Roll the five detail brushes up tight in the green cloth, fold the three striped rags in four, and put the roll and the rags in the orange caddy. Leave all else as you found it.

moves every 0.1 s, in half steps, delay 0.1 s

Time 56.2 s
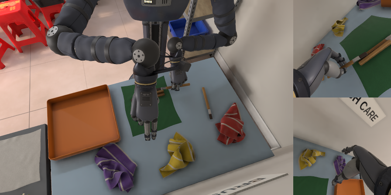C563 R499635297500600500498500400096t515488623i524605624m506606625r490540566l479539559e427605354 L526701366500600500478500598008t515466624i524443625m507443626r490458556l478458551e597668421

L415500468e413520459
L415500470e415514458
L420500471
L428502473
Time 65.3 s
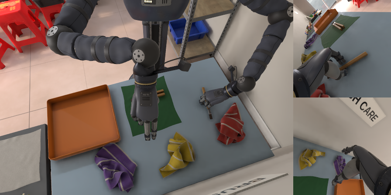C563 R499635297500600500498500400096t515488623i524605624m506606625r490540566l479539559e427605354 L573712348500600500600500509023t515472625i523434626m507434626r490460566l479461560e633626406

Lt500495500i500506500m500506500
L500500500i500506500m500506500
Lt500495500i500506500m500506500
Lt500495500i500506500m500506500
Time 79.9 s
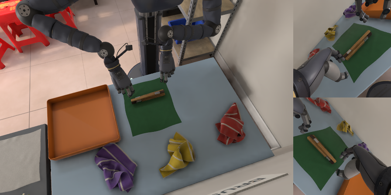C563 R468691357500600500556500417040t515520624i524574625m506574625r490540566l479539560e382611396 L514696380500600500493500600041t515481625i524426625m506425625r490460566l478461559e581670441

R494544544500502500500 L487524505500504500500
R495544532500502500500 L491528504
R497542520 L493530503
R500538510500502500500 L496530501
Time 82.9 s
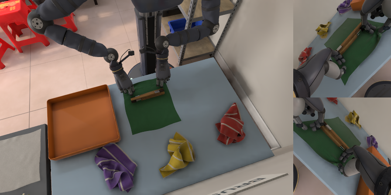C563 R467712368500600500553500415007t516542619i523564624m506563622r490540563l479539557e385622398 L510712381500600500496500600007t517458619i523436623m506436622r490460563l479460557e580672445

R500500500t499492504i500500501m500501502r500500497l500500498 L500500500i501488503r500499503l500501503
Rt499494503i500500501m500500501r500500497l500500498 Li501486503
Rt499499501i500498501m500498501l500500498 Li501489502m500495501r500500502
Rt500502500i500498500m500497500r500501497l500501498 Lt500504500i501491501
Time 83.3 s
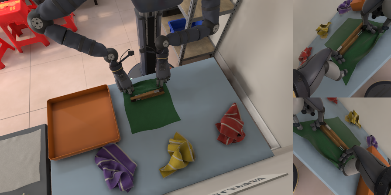C563 R467712368500600500553500415007t516539622i523561624m506561623r490540560l479540554e385622398 L510712381500600500496500600029t515474624i523431625m506431625r490459565l479461559e580672445

Ri500498500 Lt500503500m500499500
Rt500502500i500498500m500498500l500501499 Lt500502500
Rt500499501i500500501m500500501r500501499l500501499 Lt500500501i500497500m500501500
Rt499497501r500502500 Li500499500
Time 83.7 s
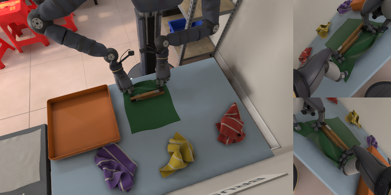C563 R467712368500600500553500415003t516541622i523558624m506558624r490541557l478541552e385622398 L510712381500600499496501600037t515478624i524425626m506428625r490460566l479461559e580672445

Rl500500501 Lt500499500
Rt499497501i501501500r500500502l501499502 Li500501501
Rt500497501r500499503l501499503 Li500502501
Rr500499504l501499503 Li500502500
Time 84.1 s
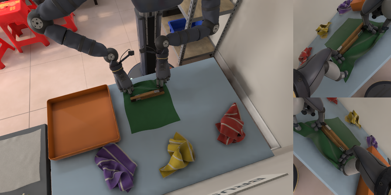C563 R467712368500600500553500415005t515538623i523558624m506559624r490542558l478541552e385622398 L510712381500600500496500600036t515477624i524425626m506429625r490460566l479461559e580672445

Rt500497501i500501501m500501501l500500503 Li500502500
Rr500500503 Li500503499
Rt500501500i500499500m500499500l500500502 Lt500496500i500507499m500505500
Rt501510497i499495499m500495498r500500501
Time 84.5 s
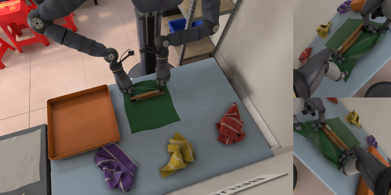C563 R467712368500600500553500415007t515537623i523558625m506559625r490541562l479540556e385622398 L510712381500600499496501600034t515477624i524426626m506429625r490460566l479461559e580672445

Rt502520492i499490496m500490495r499500498l500500498 Lt500496500i500505500m500505500
R500506500t503523490i498489496m499489495 Lt500496500i500504500m500505500
Ri498490496r500500497l501501498 Lt500496500i500504500m500505500
Rr500501497l501501498 Lt500496500i500505500m500505500
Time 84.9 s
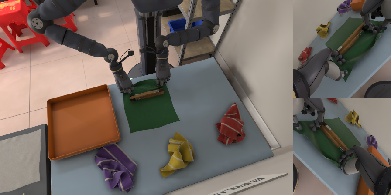C563 R467712368500600500553500415000t516544621i523555624m506554623r490541561l478540555e385622398 L510712381500600500496500600025t515474624i524433625m506435625r490460566l479461559e580672445

Rm500492496l501501498 Lt500495500i500505500m500505500
Rt503517492i499489496r500501497 Lt500495500i500505500m500505500
Rm500491496l500500498 Lt500495500i500505500m500505500
Rr500501498 L500506500t500494500i500505500m500505500
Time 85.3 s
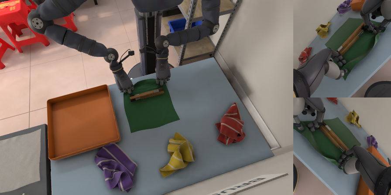C563 R467712368500600500553500415000t516547620i523554624m505554623r490542558l479541553e385622398 L510712381500600500496500600015t515470625i524439625m506441625r490460566l479461559e580672445

Rt502517492l500501498 Lt500494500i500505500m500505500
Rm500491496 Lt501493500i499505500m500505500
L502504499t501492499i499506500m500505500
Ri497491496m500490495 Lt501492499i500506500m500505500
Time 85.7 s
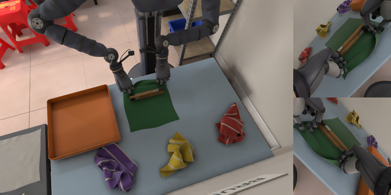C563 R467712368500600500553500415000t516547621i524552624m505553623r490543556l478542551e385622398 L510712381500600500496500600006t514467625i524445626m506447626r490460566l479461559e580672445

Lt500493499i500506499m500505499
L500506498t500494500i500506499
Ri498490496 Lt500495499i499503499m500503499
L502508500t501483494i497508497m499508496r500500498l500500499
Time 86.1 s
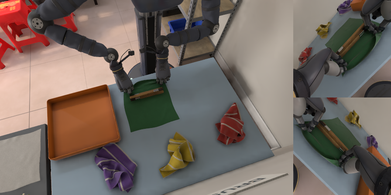C563 R467712369500600500553500415000t515547621i523553624m504552623r490543556l478542551e385622398 L510712381500600500496500600000t515463625i524450626m506450626r490460566l479461559e580672445

R498506500m501491495 Lt503472488i495513494m498514492r500500497l500500497
Rt503518491 Lt504467485i495515493m498516491l501500497
Lr500500497
Lr500500497l501499497
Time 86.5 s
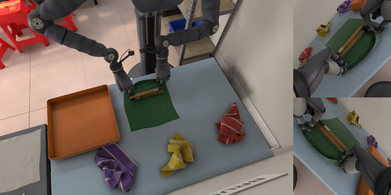C563 R467712368500600500553500415000t516547621i523553624m505553624r490543556l478542551e385622398 L510712381500600500496500600000t515462625i525453625m507451626r490460563l479461557e580672445

R498504500m500490495 L502510500
Lr500500497
Ri497489495 Lr500500497l500500498
Rm498489494 Ll500500498
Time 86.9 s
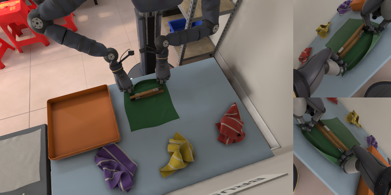C563 R467712369500600500553500415000t516548621i523553624m507553624r490543556l478542551e385622398 L510712381500600500496500600000t514462625i524453625m506451626r490460560l479460554e580672445

Lr500499498
Ri498488495 L502508500l500499499
R499506498 Lr500499499l500499499
Lr499499499
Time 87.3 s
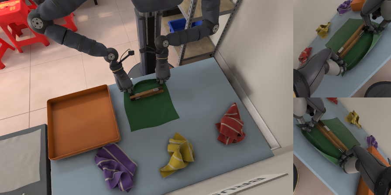C563 R467712369500600500553500415000t515548621i522554624m505553624r490543556l478542551e385622398 L510712381500600500496500600000t514462625i524453625m506451626r491459558l479460552e580672445

L502510500r499499499l500499499
R498504500
Lr500499499
hold
R498506500 Lr500499499
L502508500
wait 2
R498502500 L502506500
R499500498 L502502500
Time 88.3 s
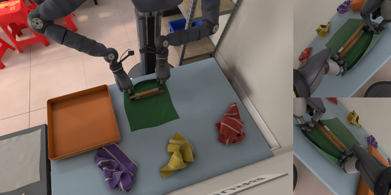C563 R467712369500600500553500415000t515548621i523553624m505553624r490543556l478542551e385622398 L510712381500600500496500600000t514462625i523453625m506451626r490457556l478458551e580672445

R500496498 L501496502
R500494498 L501490502t504468485
R500492498 L501486502t503479491i499503499m499506495r500501502l500501501
R500492498 L500484502t502500497i501489502m500489499r500502506l501502506
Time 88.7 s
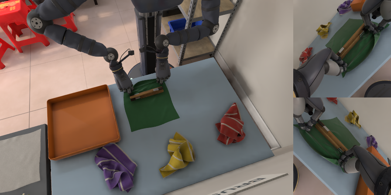C563 R467711368500600500553500415000t515549620i523553624m505553624r490543556l478542551e385622398 L510710381500600500496500600000t514462625i523453625m506451626r490457556l478458551e580672445

R501492496 L498484501t501515499i501479502m501478501l501502505
R501492496 L498484501t501519500i501476501m501481500l500501504
R503492497 L498486501t500518501i500482499m501484500r500500502
R502494499 L497486503t500507500i499491498m500494499r500500502l500500502
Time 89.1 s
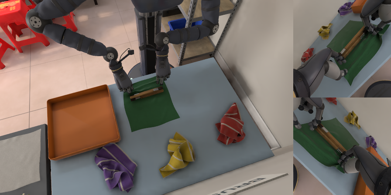C563 R467710368500600500553500415000t515550620i523553624m505553624r490543556l478542551e384621398 L510707382500600500496500600028t515475624i525432627m506432626r490459562l478461556e580672444

R502494499 L497484503i499498499r500500502
R500492498 L500484502r500500502
R501492496 L500486502r500500502l500500502
R501494496 L499486504r500500502
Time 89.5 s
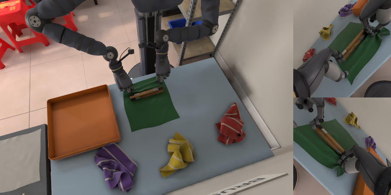C563 R467708367500600500553500415000t515550620i523553624m505553624r490543556l478542551e384620398 L509704382500600500496500600036t515479624i524428625m506428625r490459564l478461558e579672444

R500494498 L497486503
R500494498 L498486501l501500501
R500496498 L500490502
R500498498 L500494500
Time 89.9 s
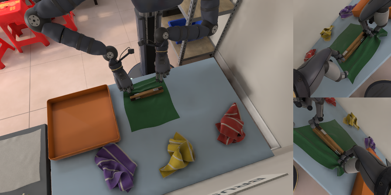C563 R467707367500600500553500415000t515550620i523553624m505553624r490543556l478542551e384619398 L509701383500600500496500600036t515479624i524428626m506428625r490459566l479461560e578672444

L500496500
L500498500
hold
hold
L500506502
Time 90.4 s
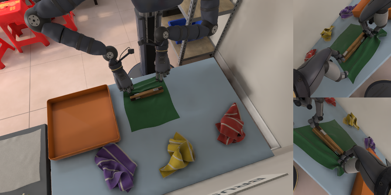C563 R467707366500600500553500415000t515550620i523553624m505553624r490543556l478542551e384619398 L509700383500600500496500600036t515479624i524428626m506428625r490459566l479461560e578672443

L497512505498498500500
L496522509496496499500e502502509
L493528511496496501500
L496530509
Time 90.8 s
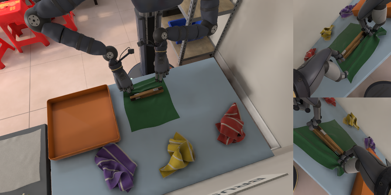C563 R467707366500600500553500415000t515550620i523553624m505553624r490543556l478542551e384619398 L508703384500600498494502600036t515479624i524428626m506428625r490459566l479461560e578672444

L498526508498498500500
L499522506498498500500
L500520502
L500516500
